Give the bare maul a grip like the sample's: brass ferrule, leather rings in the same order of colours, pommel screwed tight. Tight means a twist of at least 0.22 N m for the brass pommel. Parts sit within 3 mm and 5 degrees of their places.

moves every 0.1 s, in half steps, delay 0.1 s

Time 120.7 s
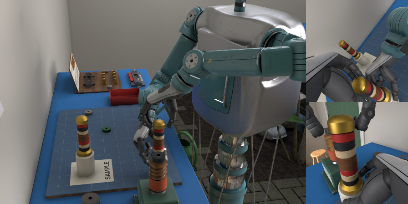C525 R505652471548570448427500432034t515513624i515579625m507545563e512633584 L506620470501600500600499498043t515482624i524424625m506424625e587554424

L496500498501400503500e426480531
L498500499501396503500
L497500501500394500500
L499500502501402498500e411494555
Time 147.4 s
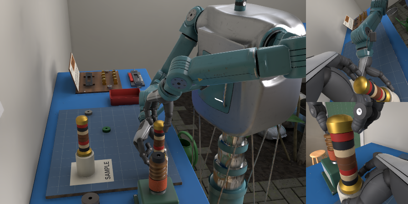C525 R505653471548570447426499432035t516512624i517577626m507545563e513633584 L506620469500600500559500419042t515482624i524425625m507425625e582553426

L501502498498504499500t500496500i500504500m500505500
L501500498500508500500t500496500i500499500
L500500500500512500500t500496500i500499500m500505500
L500500500500518500500t500495499i500503499m500502499
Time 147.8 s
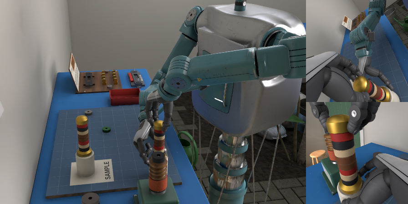C525 R505653471548570447426499432035t516512624i517577626m507545563e513633584 L506620469500600500557499418032t515477624i524428625m507430625e582553426

L500500500500524500500t501484496i499510498m500508497
L500500500500532500500t501479494i499512498m499510496
L500500500500540500500t501479493m499511496
L500500500501546498500t500477492i498513497m500512495e465510511
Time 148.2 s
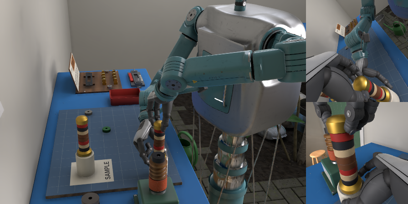C525 R505653471548570447426499432035t516512624i517577626m507545563e513633584 L506620469500600499543499409029t517474624i524429625m506431625e579556426

L500500500501546498500t499474491i498515496m501513495
L500500500500542500500t498473491i498516496
L500500500500534500500t496473490
L500500500500524500500t494473490
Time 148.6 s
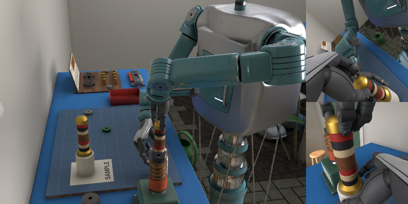C525 R505653471547570447426499433035t517511624i516577625m507545563e514633584 L506620469500600500513500401027t522473624i523429625m505433624e573558428

Rt497534492
Lt491473490
L503500499
hold
Rt497526496i502477495 L503500499498500499500t493480493i499512497m501508497
